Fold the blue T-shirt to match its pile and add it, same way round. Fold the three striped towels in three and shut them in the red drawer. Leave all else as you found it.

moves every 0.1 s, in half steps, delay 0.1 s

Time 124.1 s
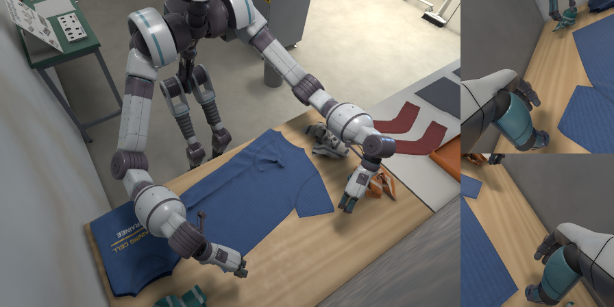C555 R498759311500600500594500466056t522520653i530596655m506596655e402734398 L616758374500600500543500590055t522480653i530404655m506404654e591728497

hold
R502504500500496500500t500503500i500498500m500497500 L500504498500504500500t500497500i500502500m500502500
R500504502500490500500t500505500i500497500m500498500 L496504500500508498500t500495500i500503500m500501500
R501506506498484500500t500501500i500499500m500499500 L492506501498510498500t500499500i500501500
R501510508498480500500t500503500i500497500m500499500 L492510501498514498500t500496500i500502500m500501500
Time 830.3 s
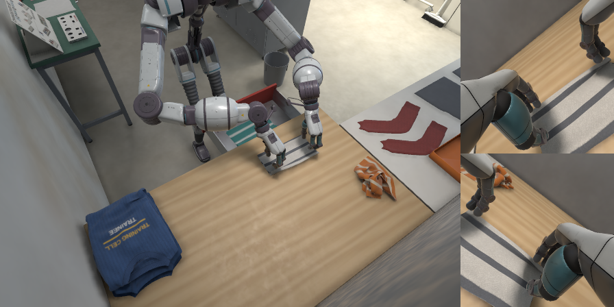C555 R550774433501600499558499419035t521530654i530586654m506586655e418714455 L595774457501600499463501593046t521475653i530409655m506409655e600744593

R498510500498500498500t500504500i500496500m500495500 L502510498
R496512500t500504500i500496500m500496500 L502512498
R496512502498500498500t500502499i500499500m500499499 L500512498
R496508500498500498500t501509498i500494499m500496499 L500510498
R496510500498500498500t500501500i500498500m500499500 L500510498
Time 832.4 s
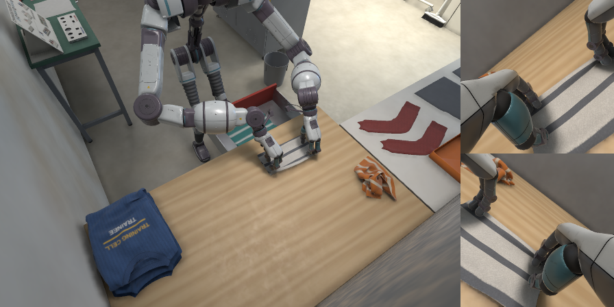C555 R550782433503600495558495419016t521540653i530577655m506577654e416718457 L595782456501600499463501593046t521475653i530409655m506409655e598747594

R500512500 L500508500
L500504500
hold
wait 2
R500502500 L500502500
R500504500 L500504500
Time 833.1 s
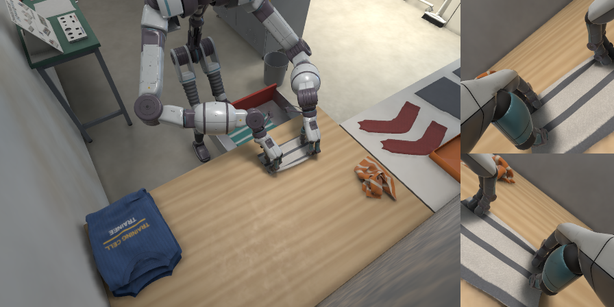C555 R550784433503600495558495419016t521540653i530577655m506577654e417719458 L595784456501600499463501593046t521475653i530409655m506409655e597747594

R500504500 L500504500
Rt500499500
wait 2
L500504498
L500506498
Lt500499500
Rt500498500
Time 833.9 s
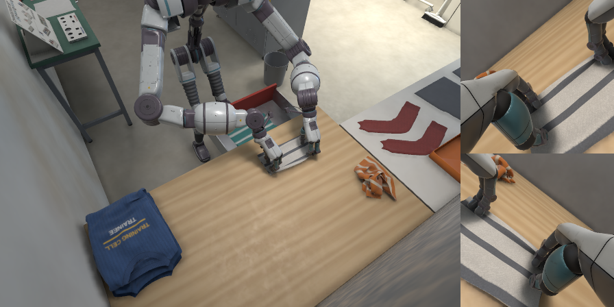C555 R549784433503600495558495419016t521540653i530577655m506577654e417719458 L595785456501600499463501593046t521475653i530409655m506409655e597747594

Rm500499500
hold
Rt500496501i500502500m500502501
R502502498t500491501i500505500m500506501
R504502496500500498500t500487500i500508499m500511500
R503502494t501482500i500510500m500515500
R503502494t501480499i500511500m500515499
R503502494498500500500t501479499i500511500m500510500
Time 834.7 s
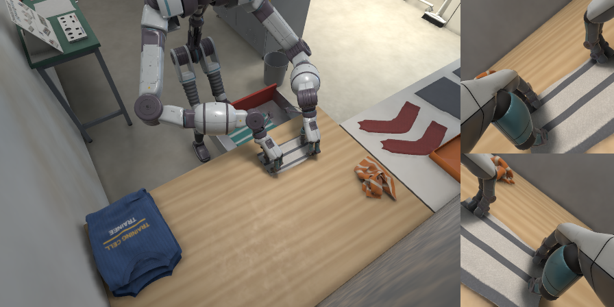C555 R550784433504600495558494419035t521530653i530584654m506587654e417719458 L595785456501600499463501593046t521475653i530409655m506409655e597747594

R503502494t500480499i500511500m500508500 Lt501498501m501500500
R503502494498500498500t500481498i500511500m500508500
R503502494t500484499i500512500 Lt501498500i500500499
R503502494i500506500m500504500
R503502494t499498500i500502500
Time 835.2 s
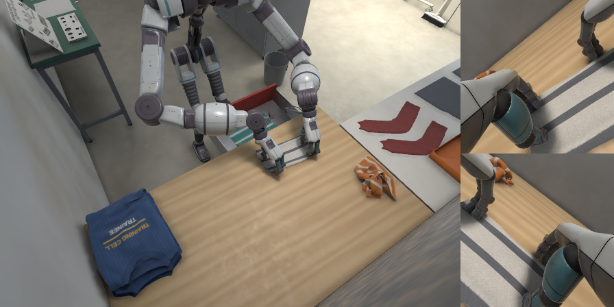C555 R551784431504600494558493419078t523503651i530602655m506602654e417719458 L595784456501600499463501593045t521475654i530410655m507409655e597747594

R503502494498500498500t499502500 Lm499500500
R503502494t498506501i500499500 Li500500501
R503500494t499507501 Lt501499500
R505502493498500498500t499507501
R505502493t499507501
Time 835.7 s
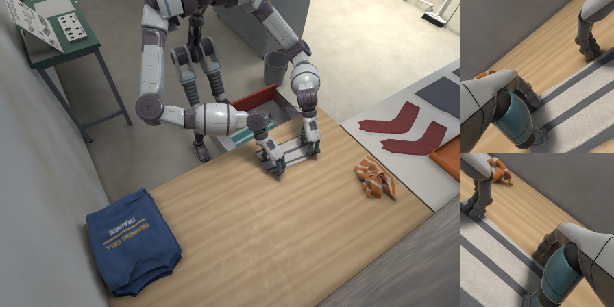C555 R552784430505600494558492419078t522505652i530603655m506603654e418720458 L595785456501600499463501593045t521474653i530410655m506409654e597747594

R505502493498500498500t499507501
R505502491t500507501 Lt502500500
R505502493498500498500t500506500 Li500499500
R503502494t501505500
R503502494498500498500t501504500
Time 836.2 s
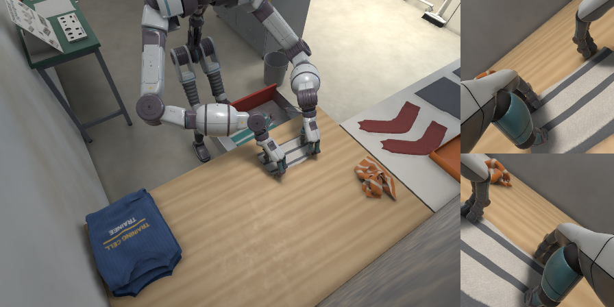C555 R553784429505600493558491419071t521512653i530603655m506603654e419720458 L595785456501600499463501593045t522475653i530410655m506409654e597747594

hold
R502504496498500500500
hold
Lt501500500
Rt501501500
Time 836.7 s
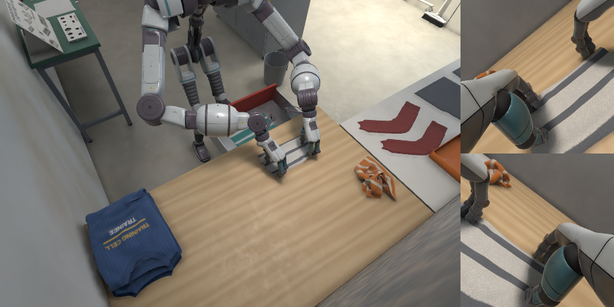C555 R553784428506600492558490419068t521515653i530603655m506603654e419720458 L595785456501600499463501593045t522475653i530409655m506409654e597747594

hold
R500504500t501500501 L500506502
R496506504502500500500e498496498 L497506506
R493508513504500502500e496496498 L493506515t500500499
R488508523t501498500e492500501 L486506525t500501500
R483508532502500502500t501496500 L481506534
R478508540t501494500 L478504540500498502500e507504535
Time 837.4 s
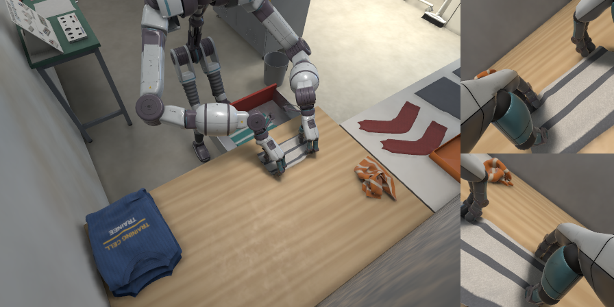C555 R552784431505600494558493419066t521517653i530603655m506603654e418719458 L593785460501600499463501593044t522473653i530409655m506409654e597748597

R476506542t501494500 L476506542t499503501
R476506544498498500500t501494500 L476506544i501501500
R476508544t501494500 L474506547
R476508546500498500500e478504506 L476506546t500503500
R476508546 L476506546502498500500
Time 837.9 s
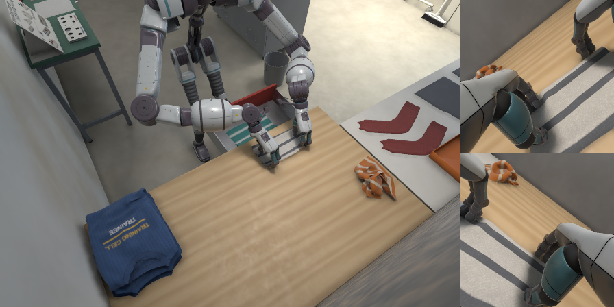C555 R546784442505600494559493420069t522514653i530603655m506603654e412721459 L587784471500600499462501593044t521474653i530409655m506409654e599749607

R478508544t501495500 L476506546t500503500i500501499
R478508542 L476506546
R480508540500498500500t500496500 L478506542i499500500
R481508536e484504503 L481506536
R484508528 L485506530500498502500
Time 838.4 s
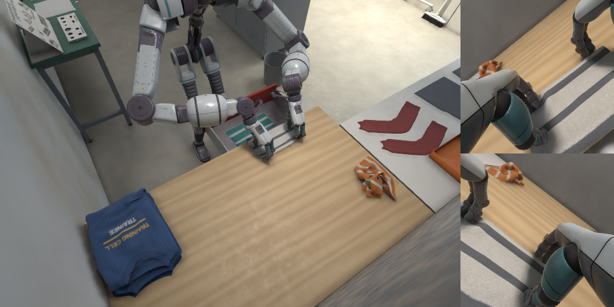C555 R540784453504600495560493420071t521512653i530603655m506603654e407723460 L581784482501600499461501592045t521475653i530410654m506409654e599749617

R490508521 L490506521t501503500
R495508513 L493506513
Rt501497500 Lt501502501
hold
hold
Rt501498500
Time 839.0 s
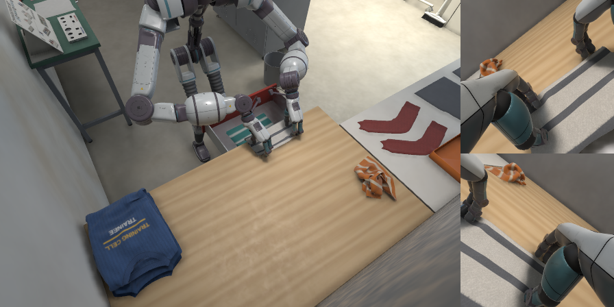C555 R538784457504600495560493420071t521512653i530603655m506603654e406723461 L579784486500600499461501592046t521475653i530409654m506409654e599750621

R498502502498500500500 L500502500
R498494502 L500494500i501500500
R496482504 L498482502498500498500
R495470511498500498500t501500500 L495468507494498497500t500500499
R493470513498498498500t500502500 L495470509494496497500t500499499
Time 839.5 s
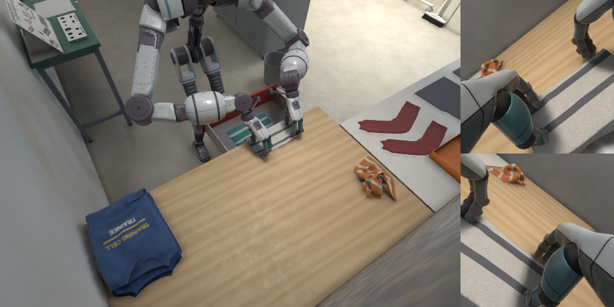C555 R538781457504600494560493420072t522510653i530603655m506603654e405722460 L579782486501600498460502592047t522476654i530410654m506409654e599749621

Li499500500
hold
hold
hold
hold
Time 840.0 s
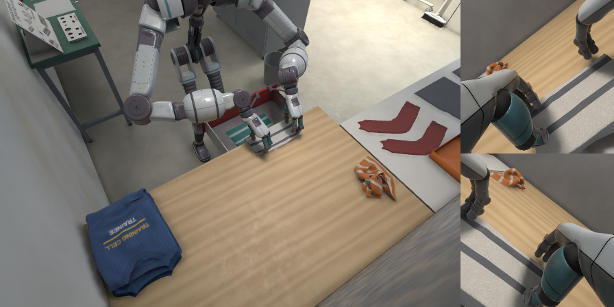C555 R537779459505600494561492421071t522512653i530603655m506603654e404721460 L579779487502600496459505591046t522475653i530409654m506409654e599749622

R492488519498500498500t499502500i500498500m500498500 L495488511494498499500t499502500i500497500m500498500e505494514
R483480536494500497500t499505500i500495500m500495500e484498501 L490476519487496495500t499505500i500494500m500495500e503496530
R478480542487500491500t500505500i500495500e477504508 L486478527481496492500m500495500
R476486540483500486500t500505500i500495500m500495500e471514515 L483486532477498490500
R478494542480500484500t500501500i500499500m500499500e470524519 L479492536475500488500
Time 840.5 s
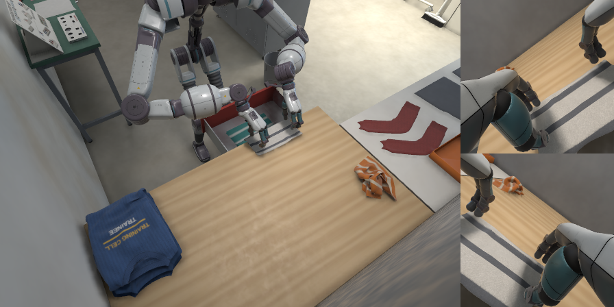C555 R534774465510599487560484422062t521516653i530599655m506599654e401721461 L577775491506599486457515589055t521479653i530404655m506404655e599749627

R478496540478500484500t500507500i500495500m500498500e472528521 L477494538475500486500
R479496536476500484500t500501500i500499500e472526525 L478496540475500486500
R479500536476500484500t500502500i500498500e474528526 L478500540475500488500
R479502536476500482500t500499500i500501500e474530526 L477502538475500488500
R479508536478500484500 L477506538475500488500
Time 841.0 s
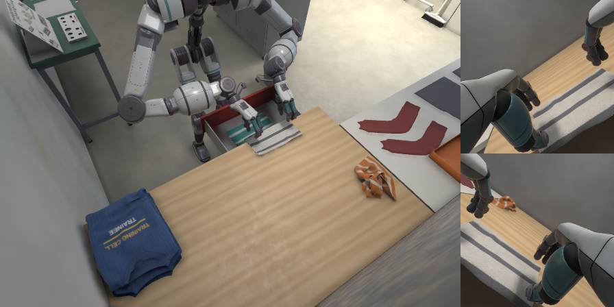C555 R529772474525591468556460427055t521520653i530595655m506596654e393728466 L572772500517592464460540583056t521480653i530403654m506404655e593749647

R479512534478500484500 L477512536473500486500
R479518534476500482500 L477520536473500486500
R477532536476500482500e477536536 L477530534475500488500
R481536532476500482500e483534534 L481534530475500488500
R486542521478500484500e489532531 L486540521475500486500
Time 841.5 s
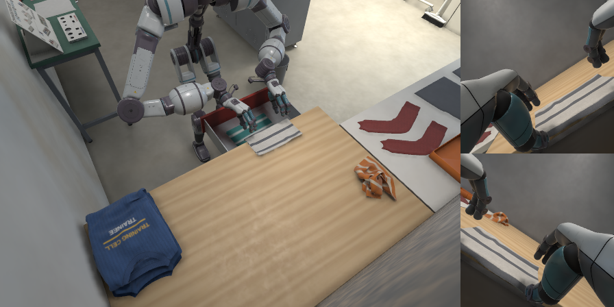C555 R524776482538578451548438438056t521520653i530596655m506596654e387736475 L567776508526578444466562571056t521480653i530403654m506404655e579754667

R493546513479500486500e495532529 L491546513477500488500
R500546502483500488500e502524522 L500548500481500492500
R505544493489500491500 L505546491487500493500
R509534487493500495500 L507536489491500495500
R507526491 L505526491e475514494
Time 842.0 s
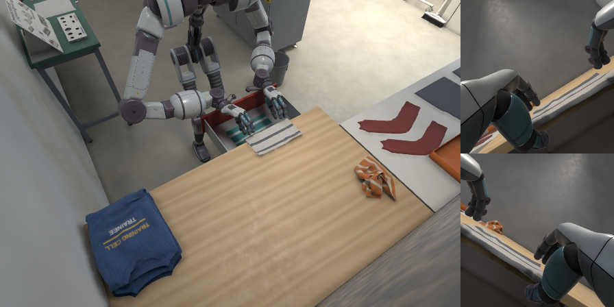C555 R524786483546565440540424448056t521520653i530596655m506596654e386743481 L566786509533565432472576559056t521480653i530403654m506404655e555762676

R504512496 L504512496
hold
hold
hold
R502502496 L502502496
R505504491 L503504492
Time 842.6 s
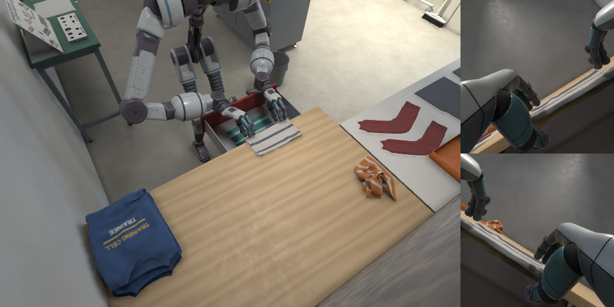C555 R524788482547565440539424449056t521520653i530596655m506596654e387744482 L567788508533565431472576558056t521480653i530403654m506404655e552763675

R507504487 L507504487
R509502485 L509502485
R510502481 L512502481
R512502479e511496491 L512504479
R512502479e511494489 L512502479
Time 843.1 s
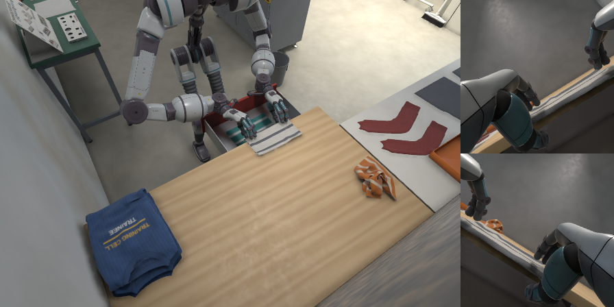C555 R526789479547565440539424449056t521520653i530596655m506596654e388744481 L569789505533565431472576558056t521480653i530403654m506404655e553765672

R514502479e511496491 L512500481
R514498479e509496493 L514498481
R514498481e510496495 L514500481
R510494483e508494495 L512492483
R507488487e503494494 L509488487
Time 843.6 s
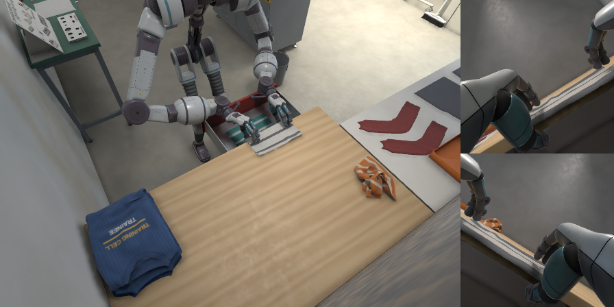C555 R530789473547565439539424449056t521520653i530596655m506596654e390743479 L573789499533565431472576558056t521480653i530403654m506404655e556767666

R503482494e501494494 L505482493
R502476498e499494494 L502476498
R502474498e499492494 L502474500
R502476498e499492494 L502478498t501499500
R502478498t500502500e499492494 L502478498
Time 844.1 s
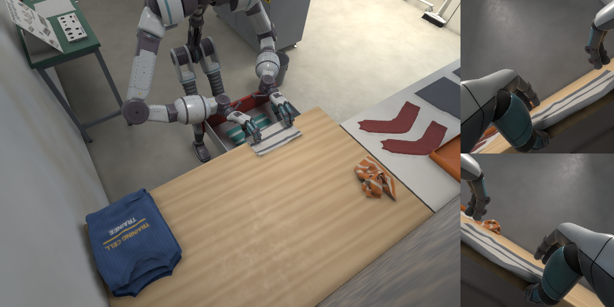C555 R531785471546565440539424449057t521518653i530596655m506596654e390741477 L574785498533565431472576558057t521481653i530403654m506404655e561765665

R502480496 L502480498t501498500
R502484496t500503500 L502484498
R502488498 L502488496t500497500
R502494498t500505500 Lt500496501
hold
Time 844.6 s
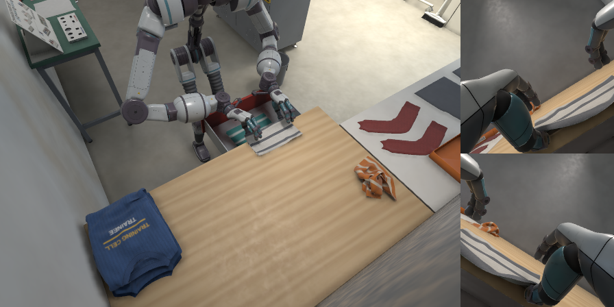C555 R531780471546565440539424448058t521517653i530596655m506596654e390740476 L574780497533565431472576558058t522481653i530403654m506404655e564764664

Rt500504500
hold
Rt500502500i500498500m500499500 Lt500497499i500502500m500502500
R502500498t500501500i500495500m500495500 L502500498t500498499i500505500m500505500
R502498498t500500499 L502498498t500499499m500505500
R502498498i500495500m500495500 L502496498i500505500m500505500
R502498498t500501500i500495500m500495500 L500496498t500499500i500505500m500505500
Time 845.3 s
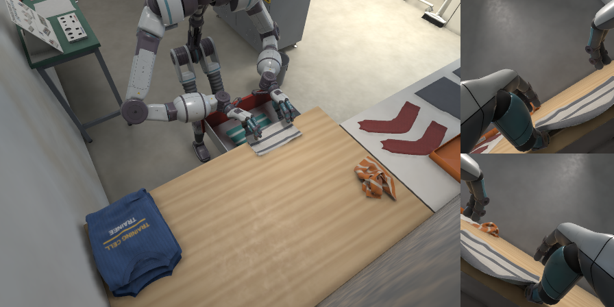C555 R531779471546565440539424448053t521519653i530592655m506592654e390739476 L574779497533565431472576559053t522481653i530407655m506408655e564764664

Rt500501500i500495500m500495500 Li500505500m500505500
R500498500i500495500m500495500 Lt500499500i500505500m500505500
Ri500495500m500495500 L500500500i500505500m500505500
Ri500495500m500495500 Li500505500m500505500
Ri500495500m500495500 Li500505500m500505500
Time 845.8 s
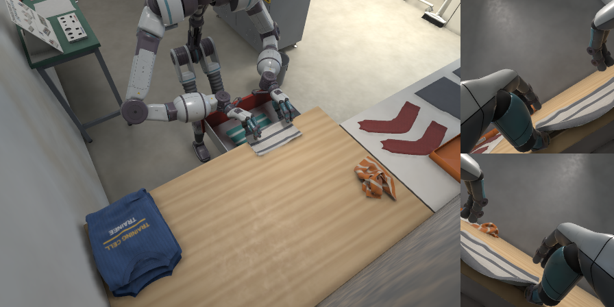C555 R531778471546565440539424449047t521518653i530584655m506585654e390739476 L574778497533565431472576558047t522482653i529415655m506416655e565764664

Ri500495500m500495500 Li500505500m500505500
Ri500495500m500495500 Li500505500m500505500
Ri500495500m500495500 Li500505500m500505500
Ri500495500m500495500 Li500505500m500505500
Ri500495500m500495500 Li500505500m500505500
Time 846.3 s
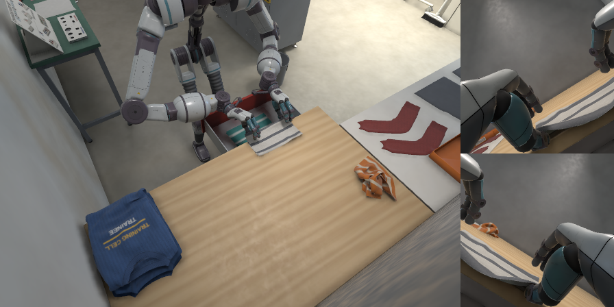C555 R531778471546565440539424449039t522518653i530577655m506577654e390739476 L574778497533565431472576558038t522482653i529423655m506423655e564764664

Ri500495500m500495500 Li500505500m500505500
Ri500494500m500495500 Li500505500m500505500
Ri500494500m500495500 Li500505500m500505500
Ri500494500m500495500 Li500506500m500506500
Ri500494500m500495500 Li500506500m500506500
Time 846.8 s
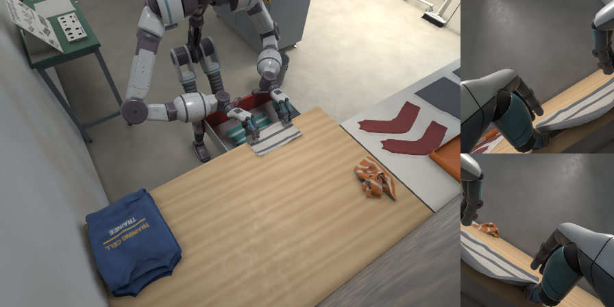C555 R531778471546565440539424449030t522518653i530568655m506569655e390739476 L574778497533565431472576558031t522482653i529430655m506431655e564764664

Ri500494499m500495500 Li500506500m500506500
Ri500495499m500495500 Lt500493500m500501500
Rt500510500i500496499m500499500 Lt500486499i500505498m500502499
Rt500514500i500496499m500499499 Lt500484499i500505498m500503499
Rt500514499i500496498m500499499 Lt500487498i500505498m500504498
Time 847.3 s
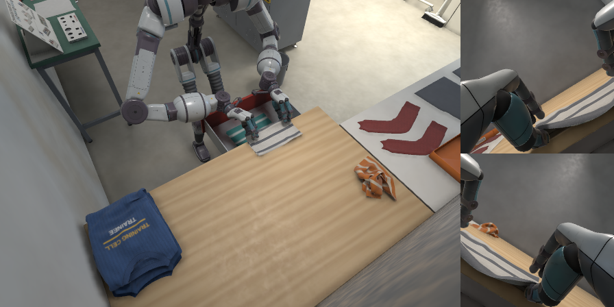C555 R531778471546565440539424449022t521519653i530561654m506562655e390739476 L574778497533565431472576558018t522476653i529439654m506437655e564764664

Rt500514499m500497499 Lt500491499i500505499m500504499
R502500496498500498500t501512499i500499500m500496500 Lt500498501i500498501m500500501
Rt500506499i500499500m500497499 Lt499497501
Rt500501501i500505502m500501501 Lt500495501
Rt499503501i500504502 Lt500493500
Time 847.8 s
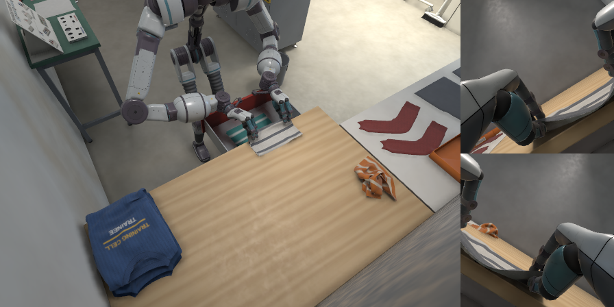C555 R531779471547564439539423449002t522535653i530557653m506559654e390740476 L574779497533565431472576558003t522464653i529441654m506441654e564764664

R500500500t500506501i500503501 Lt500493500
Rt500508500 Lt500493500
Rt500508500 Lt500492500
Rt500509500 Lt501491497i500505498m500502498
Rt501511498i500496499m500497499 Lt502480493i499513495m501506496
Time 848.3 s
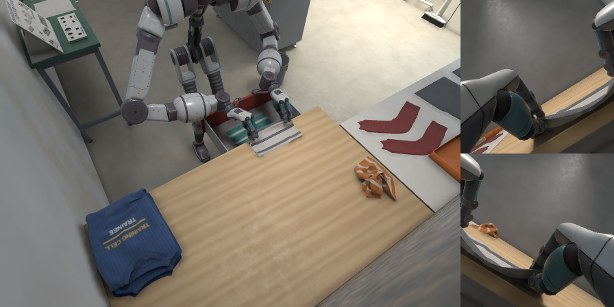C555 R531779471547564439539423449000t521540654i530560654m506561655e390740476 L574778497533565431472576558000t521458654i530437655m506439655e564764664

Rt502521493i499489496m500494497 Lt503471488i499520491m501510494
Rt503531488i498482492m501490495 Lt503469488i499521491
Rt503532487i498480491m501490494
Rm501491495
Rt504530488i496482492 Lt504469488
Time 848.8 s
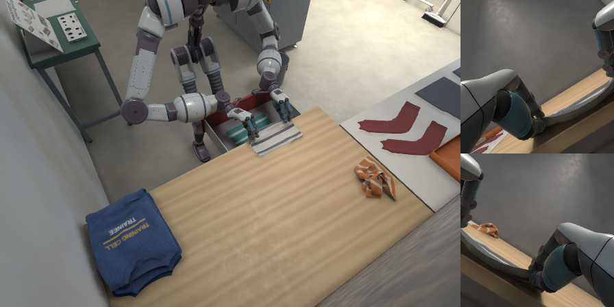C555 R531779471547564439539423449000t521544654i532560654m506560654e390740476 L574778497533565431472576558000t520457654i529439654m505440654e564764664

hold
hold
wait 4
R500492500502500504500 L500492500502502502500
R498482502507498505500 L500482502506502503500
R496472504511496509500e492474483 L499472506513502505500
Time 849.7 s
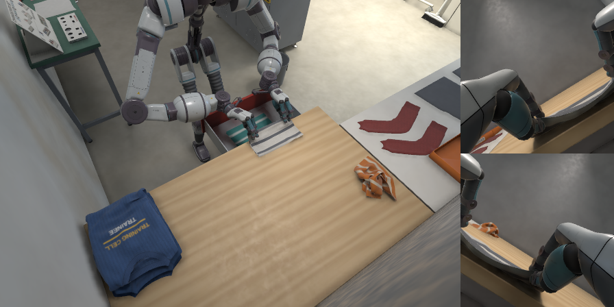C555 R531778471546566440540424448000t520544654i531560654m506560654e390739476 L574777497532566432472575559000t520457654i529439654m505440654e566763664

R495468509515496511500e492468479 L495468509517504506500
R493464511517496512500 L493466511521504508500
R491468515520498516500 L491470515523502510500
R490472519520498516500 L488474521525502512500e575450481
R486476523522500516500 L488478523525502512500e566452480
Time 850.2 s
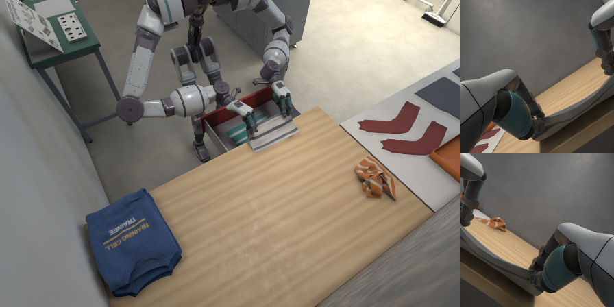C555 R529770474539578452550438439000t520544654i531560654m506560654e388732471 L572770500525578443468562571000t520457654i529439654m505440654e583753661

R484484526522500518500 L486484525525500510500e550462481
R485492530520500518500 L484492528525500510500
R483506532520500516500 L481506532525500510500
R481516532519500514500e505494493 L481516532523500510500
R481522530517500514500 L481520530521500510500
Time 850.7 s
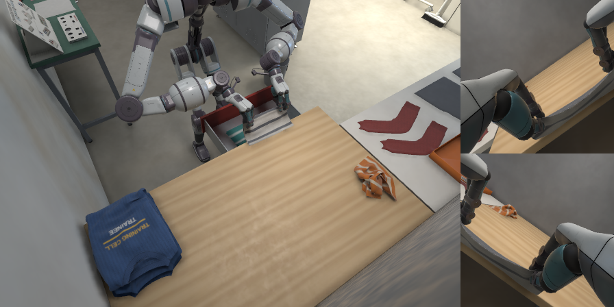C555 R524769483527591468558458430000t520544654i531560654m506560654e389729468 L567769508517591461464542583000t520457654i529439654m505440654e595744657

R483522530515500515500 L481522530521500510500
R483524530515500515500 L483524530519500508500
R483524530515500513500 L483524530519500506500
R483526532515500511500 L483526530517500506500
R483526532513500511500e506504501 L483526530517500506500
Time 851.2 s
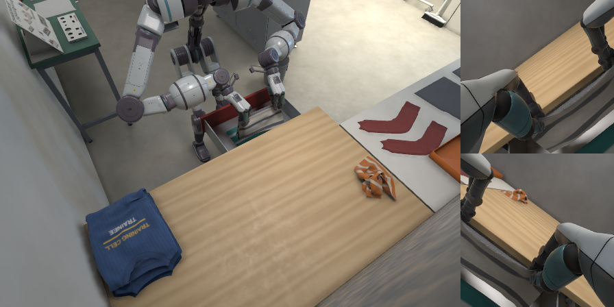C555 R519776491516597481562475425000t520544654i531560654m506560654e390730468 L562776517510597477461525589000t520457654i529439654m505440654e597742657

R485528530513500511500 L483528530517500506500
R486528527513500511500 L485528530515500507500e506492501
R484528528513500511500 L485530530515500507500
R483526530513500511500 L485528530515500507500
R483526530513500511500 L483526530517500506500
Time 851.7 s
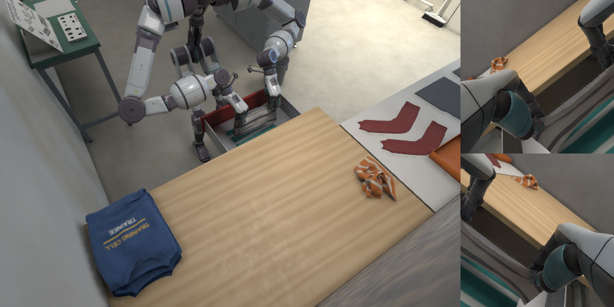C555 R515783500507599492563490423000t520544654i531560654m506560654e391732470 L557783526504599490460510591000t520457654i529439654m505440654e598741658

R481526530513500511500 L481526530517500506500
R481524530513500511500e502504504 L479524530515500507500
R479522532513500511500e504502502 L481522532515500507500
R479520532511500511500 L479520532515500507500
R479520532511500511500 L479518532517500506500
